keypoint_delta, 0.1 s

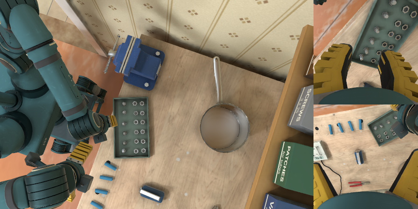R -209 720 -112, 0 100 0, 33 0 94, 87. L -186 933 8, 7 100 1, 95 -8 30, 38. Camera 1985, -1 100 8, 100 1 0

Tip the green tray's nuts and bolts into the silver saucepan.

R500500500 L497533488500500490504500510
